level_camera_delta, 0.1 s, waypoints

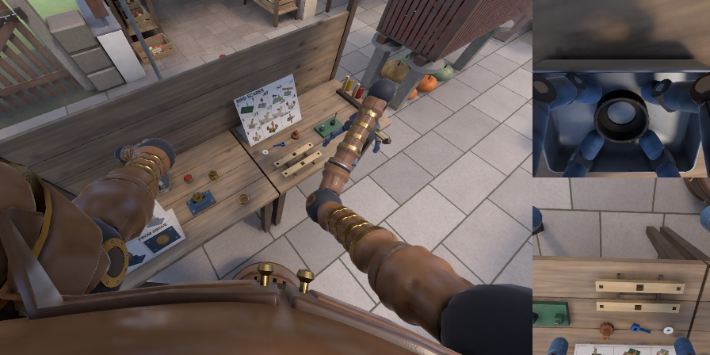R 373 726 563, 0 100 0, -99 0 15, 195, tips 0 -110 179, 109 0 179, 0 109 179, -109 0 179. L -630 1035 537, 0 100 0, 42 0 91, 63, tips 0 41 179, 40 0 178, 0 -41 179, -42 0 179. Base. Camera 1057, 0 87 49, 100 0 0

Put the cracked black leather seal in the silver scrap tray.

R501500500500500500500t500500500m500500500 L500500500500500500511t500505500i506500500m500496500r497500500 B500500500
